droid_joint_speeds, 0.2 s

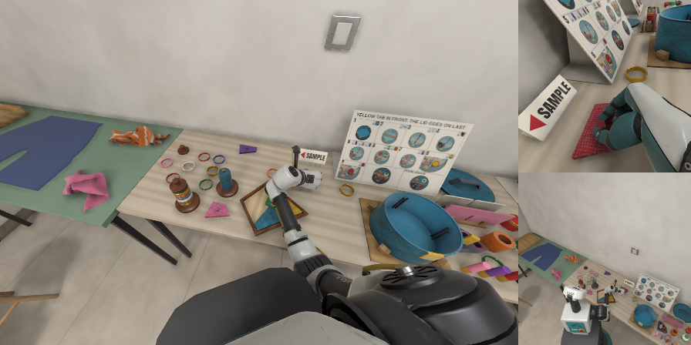R joints 15 4 85 -50 -83 134, 497 -408 25, 60 -35 -72, -50 -87 1, 5, tips 16 31 125, 16 59 126, 7 43 74, -10 41 66, -21 39 60. Torso joints 324. Base. Head -18 47. Camera 91 -28 621, 62 -21 -76, -31 -95 1

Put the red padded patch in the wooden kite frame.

[0.01, 0.00, 0.02, 0.01, -0.02, -0.03, 1.00, 0.000, 0.000, 0.000, 0.000, -0.005, -0.002, 0.000, 0.000, -0.008, 0.000, 0.000, -0.008, 0.000, 0.000, -0.008, 0.000, 0.000, 0.000, 0.00, 0.00, 0.00]
